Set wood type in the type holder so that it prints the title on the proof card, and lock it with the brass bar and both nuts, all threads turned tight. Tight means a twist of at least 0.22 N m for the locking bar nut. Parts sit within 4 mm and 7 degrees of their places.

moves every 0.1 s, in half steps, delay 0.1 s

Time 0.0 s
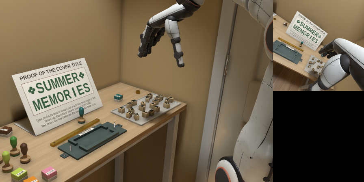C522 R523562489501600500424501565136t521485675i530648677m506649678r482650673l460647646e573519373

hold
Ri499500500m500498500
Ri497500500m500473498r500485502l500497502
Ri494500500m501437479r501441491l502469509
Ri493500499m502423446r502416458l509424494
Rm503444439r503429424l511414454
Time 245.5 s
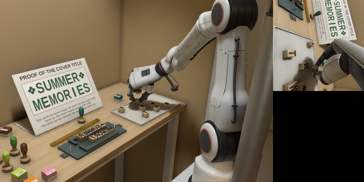C522 R506631554491587549401495489004t521548676i522583678m509564589r486560580l469559573e566519447

Rt500499500i500501500
hold
Rt500498500i500502500
Rt500498500i499502500
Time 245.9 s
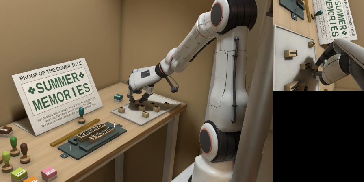C522 R506632554491587549401496489006t521547676i522584678m509564589r486560580l469559573e566519447

Rt500496500i499504500
Rt500497500i499505500m500500503r500499502l500499502
Rm500501506r500496505l500498505
Rm500499506r500498508l500498504
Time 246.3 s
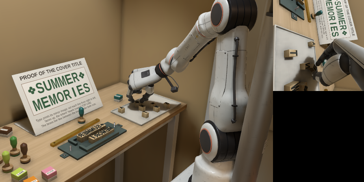C522 R506632554491587549401496489012t521543676i522589678m510564591r486560581l469558574e565519447

Rt500499500i500501500m499498510r500499505l501498507
R500490500i500501500m499499506r500500503l501499506
R500480500m499502505r500500503l501499506
R501472498500502500500t500499501m500500503l501500503
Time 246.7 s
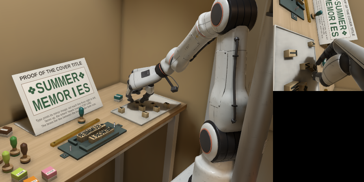C522 R506631554491587549401495489014t521542676i522592678m509562600r486557588l469556582e566519446

R499472497498508499500t500496501i499503500m500499505r500500503l501500502
R497480501491524500500t501491500i500508500r500500503
R495490501486542501500t501491500i500508500r500500503
R495496501486546501500i500506500r500500503
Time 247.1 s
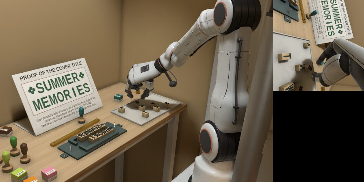C522 R506627554497589545400496502022t521536677i522597678m509562605r486557592l470556584e566518442

R497496501487544502500t500497500
R497496501486542504500
R497498501488540505500
R499498502491536504500
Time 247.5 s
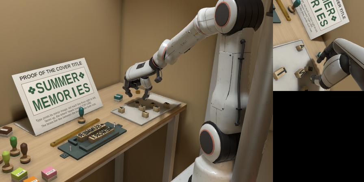C522 R506626554509594534407496536028t522532676i522601678m509562605r486557594l470556585e566518440

R499498502491534504500
R499498502493532505500
R499498502493532505500
R499498502492532507500
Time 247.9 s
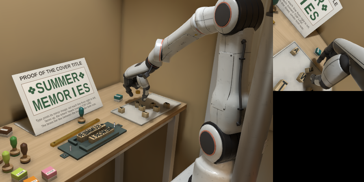C522 R506627554513596524419496559028t522532676i522601678m509562605r486557594l470556585e566518440

R499498502493534508500
R500500500493534508500
R503500499492534509500
R503500502492536509500
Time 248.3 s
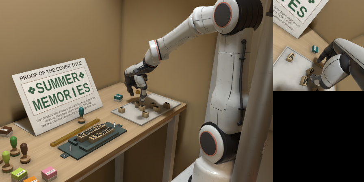C522 R505627554512598515437496578028t522532676i522601678m509562605r486557594l470556585e565518440

R502498501494540510500
R502498501494542510500
R503498502495544513500
R503500502495546513500
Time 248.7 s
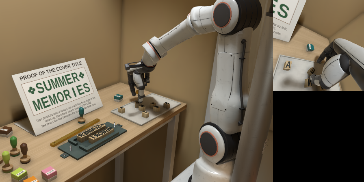C522 R506627554506600507465496593028t522532676i522601678m509562605r486557594l470556585e565518441

R503502499498542512500
R501504498498528508500
R501506498499512502500
R502504501500504500500
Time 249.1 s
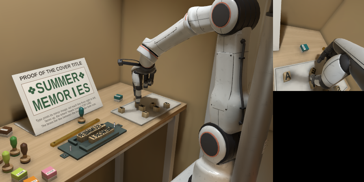C522 R506627554499600504490496599028t522532676i522601678m509562605r486557594l470556585e564518441

hold
hold
R498500496500496500500t500502500i500499500
R496504495500494500500t500505500i500495500
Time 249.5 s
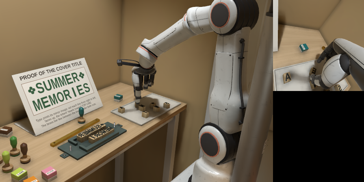C522 R506628555500600504491496599028t522532676i522601678m509562605r486557594l470556585e564518441

R498508496500494500500
R498514499t500504500i500495500
R500518500t499504500i499495500
R501522498
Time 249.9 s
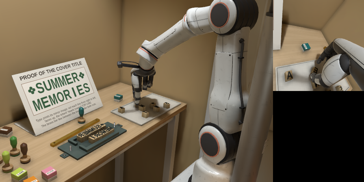C522 R505630554500600504487496599021t522537676i522596678m509562605r486557594l470556585e563518443

R503516499t500501500r500500499
R504510500t501506499i501493499m500500497r500500497l500500498
Rt501500500i500498500m500501500r499500500l500499500
R505500499t500503499i500495499m500500499r500500499l500500499
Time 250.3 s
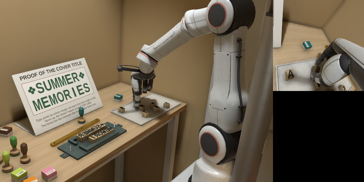C522 R505634554500600504487496599013t522542676i522590678m509562604r486557592l470556584e562519444

R506498497t499499500i499501500m500500502r500500502l500500501
R503498495t500501500i500498499m500500501r500500501
Rt500504500i500495499m500500498r500500498l501500498
Rt501507499i501492498m500500495r500500496l501501496
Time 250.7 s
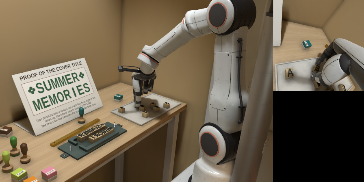C522 R506634554499600504487496599012t521542676i522589677m509562605r486557594l469556584e563519443

Rr500500496
Rt501506498m500500495r500500496l501501496
Rt500508498i501493498m500500496r500500496l501501497
Rm500500496r500501496l501501497
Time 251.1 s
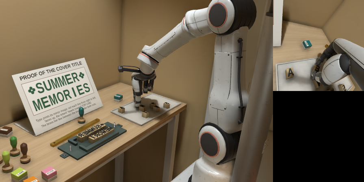C522 R506634554499600504487496599010t522544676i522587677m509562599r486557588l470557579e563519443

Rm500500496r500501496l500501497
Rm500500496r500501496l500501497
Rm500500496r499501496l500501497
Rm500500496r499501497l500501497
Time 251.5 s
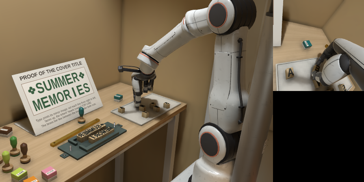C522 R506634554499600504487496599009t521544676i522587677m510562594r486558584l470558576e563519443

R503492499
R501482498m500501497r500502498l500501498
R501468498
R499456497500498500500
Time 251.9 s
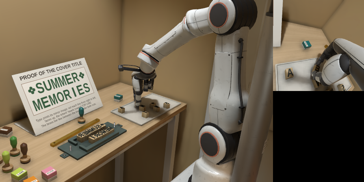C522 R506631553499600504487496599010t521544676i522587677m510563590r486559580l469559573e564518441

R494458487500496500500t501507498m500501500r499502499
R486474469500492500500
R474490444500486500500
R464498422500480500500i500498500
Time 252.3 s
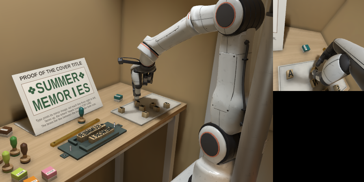C522 R503624549499600505483495598001t522550674i523581675m510564589r485561579l469560572e567518435

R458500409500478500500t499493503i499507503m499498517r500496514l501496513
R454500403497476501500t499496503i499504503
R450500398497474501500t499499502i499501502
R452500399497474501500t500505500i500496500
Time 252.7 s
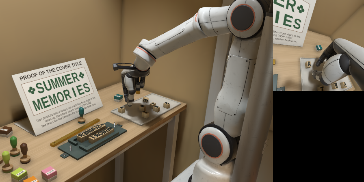C522 R494624529499600505466495594007t521546677i522586678m509561604r485557592l470556584e575518426

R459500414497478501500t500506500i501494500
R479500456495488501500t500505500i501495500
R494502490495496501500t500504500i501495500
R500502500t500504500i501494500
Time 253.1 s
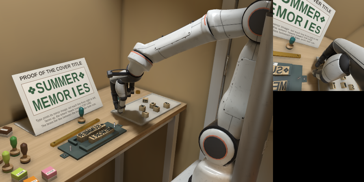C522 R487624515499600505455495589000t521552677i523580678m509562606r485557593l469556585e579519424

Rt500504500i500495500
R500500500500500500500t500502500i500498500
Rt500494500i499509499
Rt500488500i498517501
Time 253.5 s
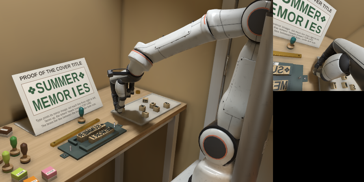C522 R487624515498600504454496589000t522555677i523575679m509562606r485557593l469556585e579519424

R502498501t500483500i498520501
Rt500482500i499518500
Rt500487500
hold
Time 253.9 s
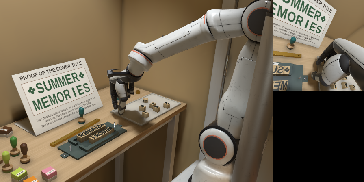C522 R487624515498600504454496589022t521536677i522597679m509562606r485557593l469556585e579519424

hold
hold
hold
hold
R504500505500502500500
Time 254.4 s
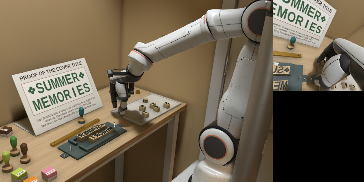C522 R487624515498600504454496589028t521532677i522600678m509562606r485557593l469556585e579519424

R508500514500504500500
R515498530500508500500
R524498546500512500500
R530500561500514500500
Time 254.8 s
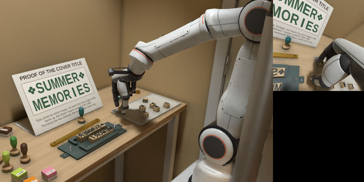C522 R490624521499600504460496591028t521532677i522600678m509562606r485557593l469556585e577518425

R536500571500516500500
R537498576502520501500
R540498578503520499500
R540500578501520498500
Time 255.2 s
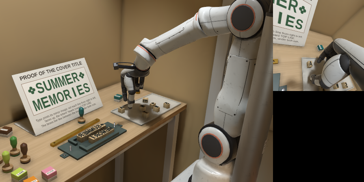C522 R498624538499600503472496596028t521532677i522601678m509562606r485557593l469556585e570518431

R538500575503520499500
R533502563503516499500
R527504550503512499500
R519506536503510499500
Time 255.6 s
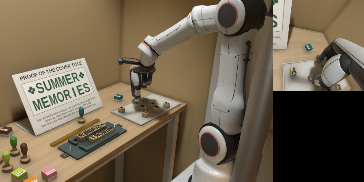C522 R505625551499600503484497599028t521532677i522601678m509562606r485557593l469556585e566518438

R510508519
R503506506503502499500
R502502501
hold
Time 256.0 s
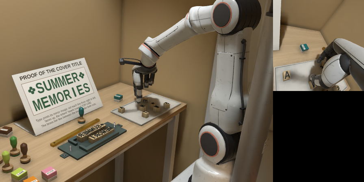C522 R506627554499600504487496599028t521532677i522601678m509562606r485557593l469556585e565518440

hold
R501498498t500502500i499499500
R501494498t500503499i500497499m500500499
R501492498500502500500t500507499i500493499m500500497r500500498l501500498
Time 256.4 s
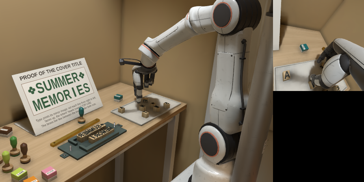C522 R506626554499600504487496599027t521533677i522600678m509562606r485557593l469556585e565518440

R503492502500512504500t500502500i500498500m500500499r501500500l501500500
R508494507500524509500t500504500i500496500m500500499r500500499l501500498
R512496511500542516500t500498500i500502500m500500502r500500502l500500501
R515500513500558521500t500498500r500500501
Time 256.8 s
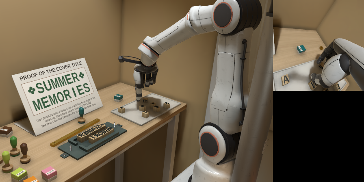C522 R507625556493600505506496600020t522537676i522596678m509562604r486557593l470556584e565518440

R518502513504566521500
R518502513509570521500i499501500
R518500513513574521500
R518502513515578522500
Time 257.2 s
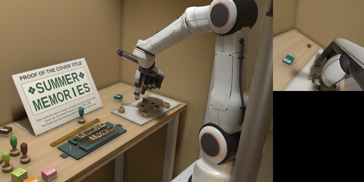C522 R511625559481596518556496583024t521535676i522598678m509562606r486557594l470556585e562519443

R516504512519580520500
R512504511522578515500
R509504512522578510500
R509506512525580509500
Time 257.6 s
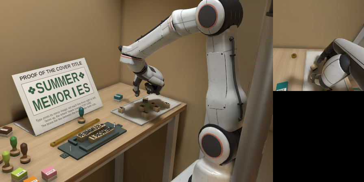C522 R514625563484590541591496542024t521535676i521598678m509562606r486557594l470556585e556520448

R507510511523568504500
R504514509519558499500
R502518508513540498500
R501518505507522499500
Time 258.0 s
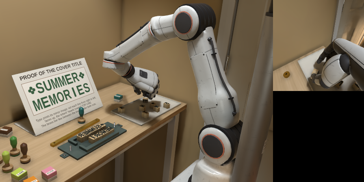C522 R516626567506581558600496494024t521535676i521598678m509562606r486557594l470556585e542527461

R502510501
hold
R501500498500500500500
hold
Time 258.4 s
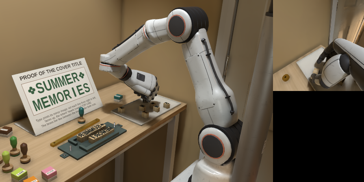C522 R516628567510580559599496488024t521535676i521598678m509562606r486557594l470556585e538530464

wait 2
Rt500503500i500497500
R503500499t500502500i500499500m500500499
R502504501t500506499i500495499m500500497r500500497l501500497
R502510501t500502500i500497500m500501500r500500501l501500500
R501516498i500498500r499500500l501500500
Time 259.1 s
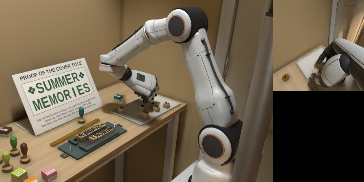C522 R516629567510580559599496488020t521537676i522596678m509562604r486557593l470556584e538530465

R501520498t500499501i500501501m500500502r500500502l500500502
R501520498t500501500i500499500l500500501
R503518499t500505499i500495499m500500497r500500498l500500498
R503512499t500501500i500498500m499500500r500500499l500500499
